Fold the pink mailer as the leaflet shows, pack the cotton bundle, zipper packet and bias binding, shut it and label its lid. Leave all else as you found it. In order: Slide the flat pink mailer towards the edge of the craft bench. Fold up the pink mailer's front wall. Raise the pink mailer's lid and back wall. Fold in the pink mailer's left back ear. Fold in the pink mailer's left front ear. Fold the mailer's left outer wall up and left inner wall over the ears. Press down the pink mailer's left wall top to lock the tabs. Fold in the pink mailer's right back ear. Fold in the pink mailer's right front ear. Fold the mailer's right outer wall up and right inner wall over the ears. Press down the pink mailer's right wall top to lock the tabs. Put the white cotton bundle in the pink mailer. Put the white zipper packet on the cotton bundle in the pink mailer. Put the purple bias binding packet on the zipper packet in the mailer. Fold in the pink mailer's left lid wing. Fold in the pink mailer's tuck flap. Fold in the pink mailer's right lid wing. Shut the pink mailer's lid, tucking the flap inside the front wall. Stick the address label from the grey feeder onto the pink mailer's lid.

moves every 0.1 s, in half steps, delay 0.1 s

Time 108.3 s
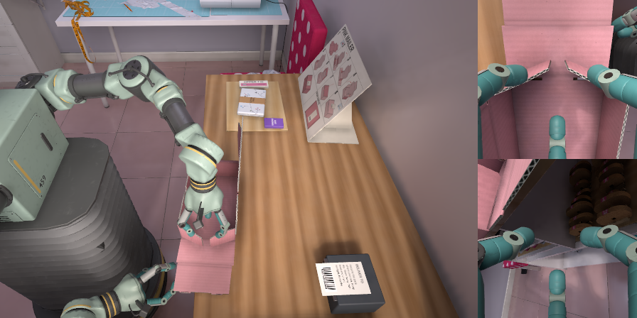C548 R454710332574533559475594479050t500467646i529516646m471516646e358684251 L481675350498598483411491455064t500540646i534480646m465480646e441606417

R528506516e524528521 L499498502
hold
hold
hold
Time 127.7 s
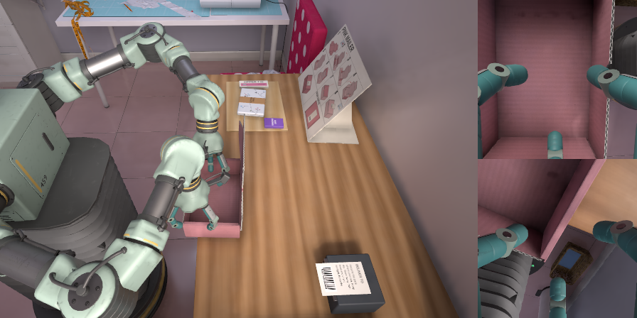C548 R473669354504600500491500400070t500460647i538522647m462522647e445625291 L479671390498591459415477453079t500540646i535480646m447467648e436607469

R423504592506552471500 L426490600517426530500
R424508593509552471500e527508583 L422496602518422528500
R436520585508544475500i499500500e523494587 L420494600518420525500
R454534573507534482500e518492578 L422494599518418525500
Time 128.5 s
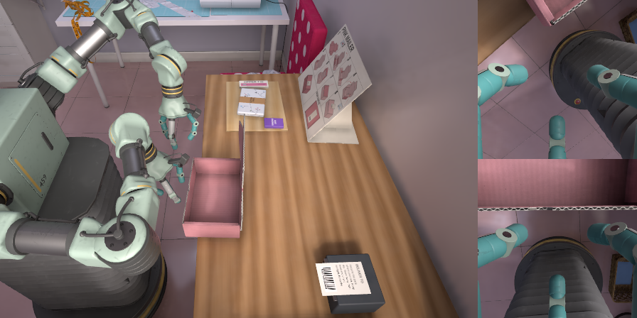C548 R455678382529596498449514415064t500460647i535520647m465520646e452627314 L452667426499597477499477403064t500540646i535480646m465480647e412594495

R536516501500496500500 L423494597518416515500e423516566
R545506496500494500500 L421494596518416513500e423532566
R553502493501494498500 L422494599518416510500e419542565
R557498491501492498500 L423494600519416508500e416550562
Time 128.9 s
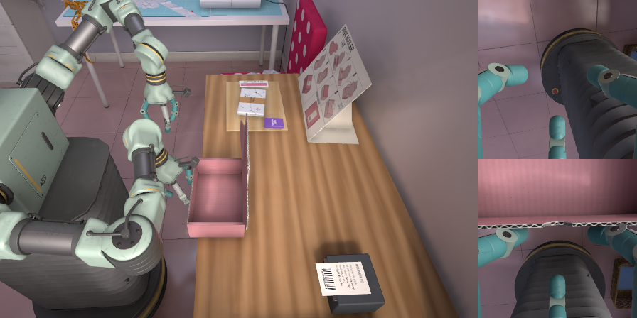C548 R461684384529596499451514414064t500460647i534521647m465520646e452631315 L438666445500599487551489415064t500540646i535480646m465480647e396596508

R550498493501492498500 L423494600518416507500e413556557
R539498494500494500500 L428494591517420504500e419562549
R522498495 L450496560513446503500e449548533
L475496526507474501500e484524510
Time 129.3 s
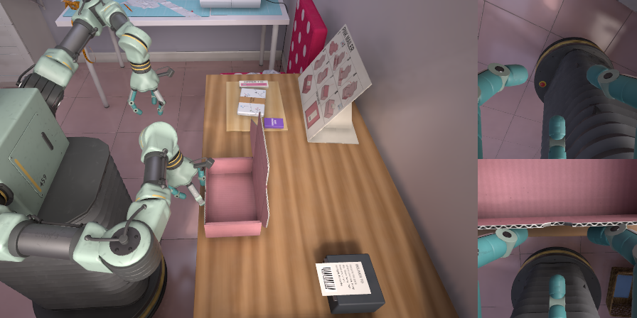C548 R471684383529596500455514412064t500460647i534520647m465520646e452631313 L424666464500600497588498452064t500540646i535480646m465480647e379606519

Le503502500
R500498497
L498498499502500501500
L497498500
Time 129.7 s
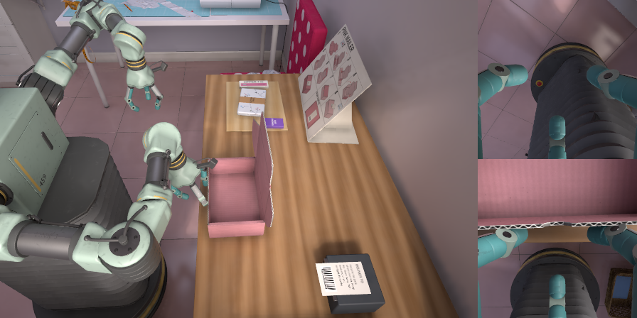C548 R473684382529596500455514412064t500460647i534520647m465520646e452631312 L421666467500600500593500463064t500540646i535480646m465480647e376609521

hold
R497496497
R495496496
hold
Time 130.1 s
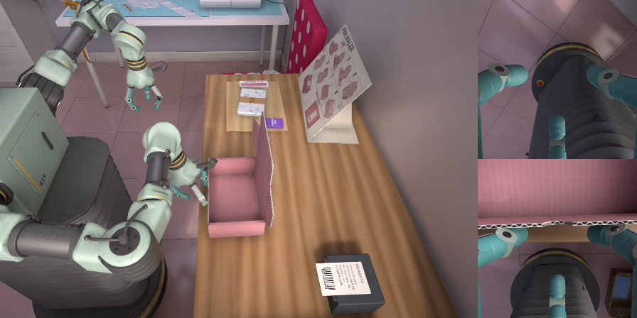C548 R472684383529596500455514412064t500460647i534520647m465520646e452631313 L421666467499600500593501463064t500540646i535480646m465480647e376609521

hold
hold
R486474488502498501500 L498498496t500505501i504497501m496498500
R472454474 Lt500513501i511493501m489494500
R460446451503504503500 L497498495500500497500t500521500i518489500m482490500
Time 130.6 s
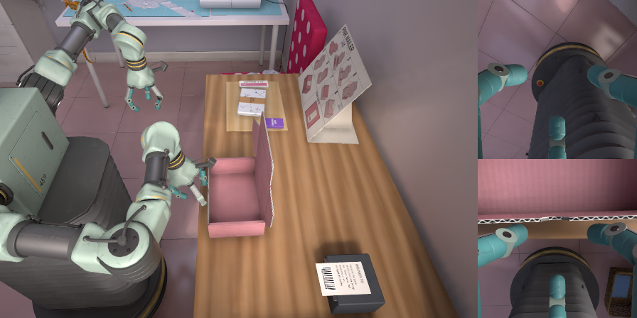C548 R471682382529596501456514411064t500460647i534520647m465520646e451630312 L421666467499600500593501463068t500542647i536479647m464479647e376609521

R453458432505512507500 Lt500526500i523487500m478487500
R451470412505518510500 Lt500525500i524486500m476486500
R449478399505522512500 Lt500521499i520489499m480489499
R448482394505524512500e464512404 Lt500513499m488493499
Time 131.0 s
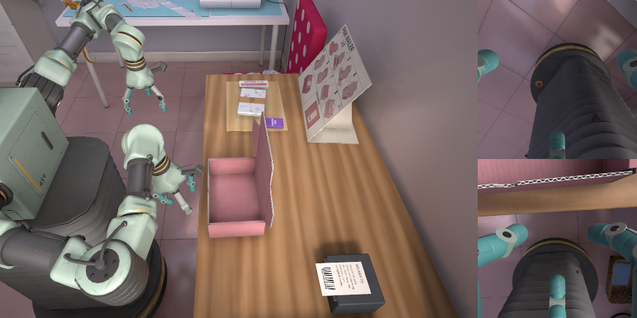C548 R463674369525597501449515416064t500460647i534520647m465520646e449626300 L421666467501600500593499463128t500572647i562464648m438464648e376609521

R448484391505524512500e455510402
R447484392504524514500e449508402 Lt500502500
R448482391502522513500e442506404
R447482392502524513500e435504406
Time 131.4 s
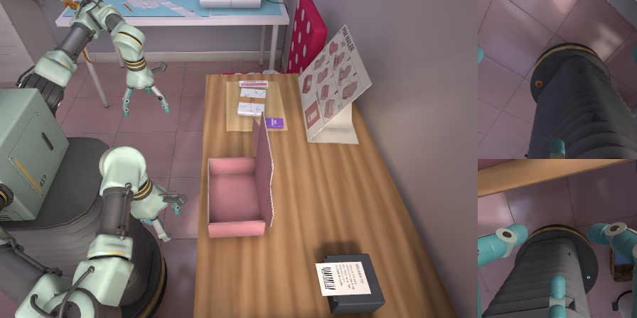C548 R453672349518598501435513425064t500460647i534520647m465520646e441627281 L421666467500600500593499463142t500581646i570460646m430459646e376610521

R448484391502524513500
R447484392501524514500
R448484391501524514500
R447484392500524513500
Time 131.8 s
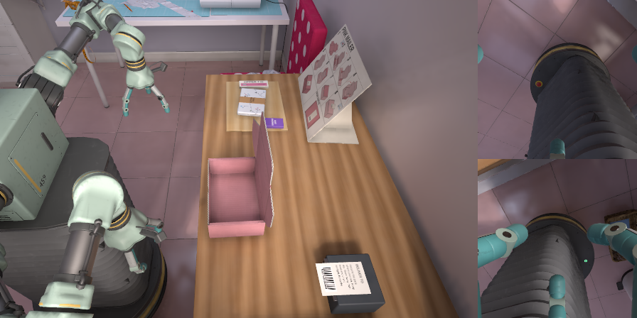C548 R444669329510599501424508436064t500460647i534520647m465520646e427628263 L421666467500600500593499463142t500581646i570460646m430459646e376610521

R448484394501524511500
R448484394500524513500
R450484401500522513500
R466488432
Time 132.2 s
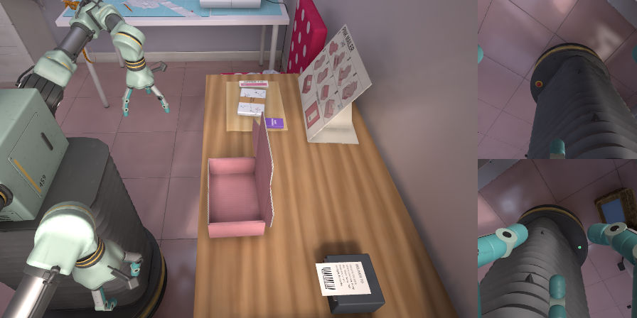C548 R434666309503600501414503449064t500460647i534520647m465520646e408627248 L421666467500600500593499463142t500581646i570460646m430459646e376610521

R482494469499506504500
R495498493 L500498500
hold
hold
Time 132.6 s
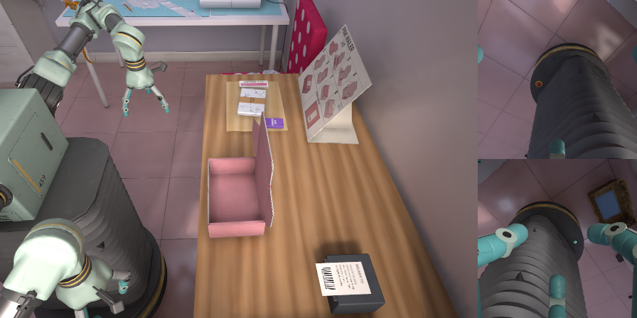C548 R431666302500600500412500452064t500460647i534520647m465520646e399627243 L421666467500600500593500463142t500581646i570460646m430459646e376610521

hold
hold
L496498499
L497498497
